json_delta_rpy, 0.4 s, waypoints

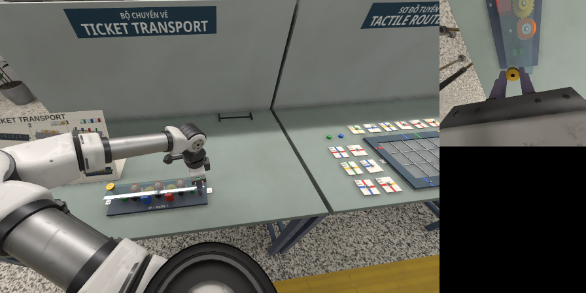R 604 25 922, 0 0 -100, 99 13 0, 27. Base. Camera 250 -10 1472, 69 -9 -72, -12 -99 0

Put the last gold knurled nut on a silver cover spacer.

{"arm": {"position": {"x": 0.1, "y": -0.2, "z": -8.3}, "grip": 0.00}, "base": {"forward": 0.2, "left": 0.0, "turn_left": 0.0}}
